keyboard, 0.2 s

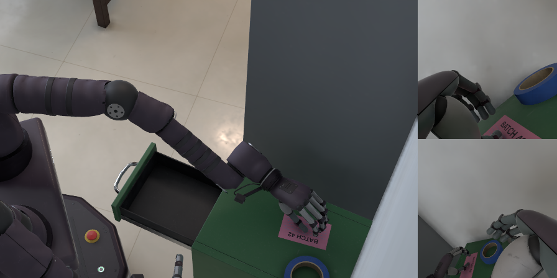R -21 1425 581, 42 38 82, 89 3 -46, 114, tips 15 -24 137, 21 109 141, 4 109 141, -13 110 136, -28 111 118. L 246 1635 782, 51 75 -43, -57 67 48, 26, tips 16 -23 139, 21 -64 140, 4 -64 140, -13 -65 136, -28 -67 121. Camera 2281, -1 84 55, 100 1 0

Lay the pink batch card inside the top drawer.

L> r5 z3
